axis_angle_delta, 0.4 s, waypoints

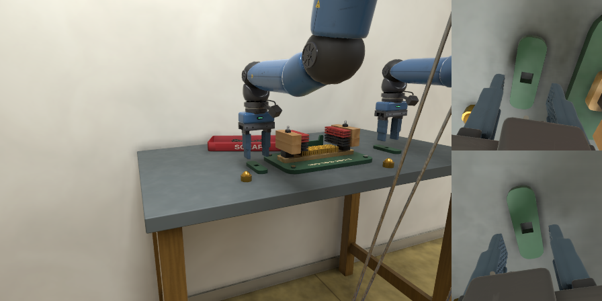R 465 -306 871, 0 0 -100, -1 -100 0, 48. L 473 204 870, 0 0 -100, -3 -100 0, 48. Base. Camera -252 552 1083, 92 -32 -25, -34 -94 -3

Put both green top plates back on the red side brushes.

right position: -0.1 0.0 -3.7; rotation: -0.79 -0.62 0.00 0.3
left position: 0.0 0.0 -3.5; rotation: 0.10 -0.38 0.92 0.3
base: 0.0 0.0 0.0
